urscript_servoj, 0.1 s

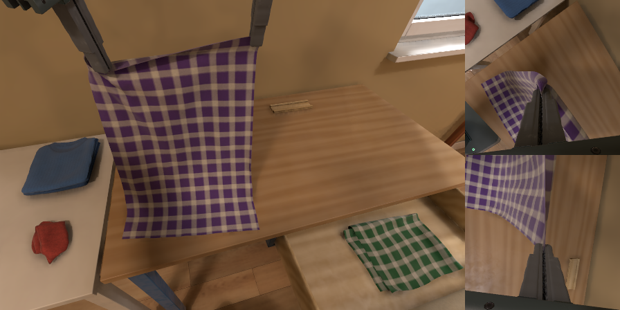R joints 132 27 -100 95 -65 88 -28, 593 -100 1233, 25 4 -97, 96 7 25, 2. L joints 137 38 -104 108 -65 90 138, 546 190 1214, 25 3 -97, 92 -32 23, 2. Torso joints 652. Base. Head -6 46. Camera 135 -7 1379, 69 -7 -72, -10 -100 0
servoj([2.3055, 0.4722, -1.7533, 1.6624, -1.1321, 1.5422, -0.4872]) # right
rq_move(251) # right
servoj([2.3854, 0.6630, -1.8208, 1.8895, -1.1430, 1.5721, 2.4103]) # left
rq_move(251) # left
set_torso([0.652])
set_base([0.000, 0.000, 0.0000])
set_head([-0.0987, 0.7982])

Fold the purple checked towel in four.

servoj([2.2636, 0.4464, -1.7689, 1.6005, -1.1704, 1.5242, -0.5264]) # right
rq_move(255) # right
servoj([2.3402, 0.6446, -1.8425, 1.8342, -1.1899, 1.5581, 2.3754]) # left
rq_move(255) # left
set_base([0.000, 0.000, 0.0002])
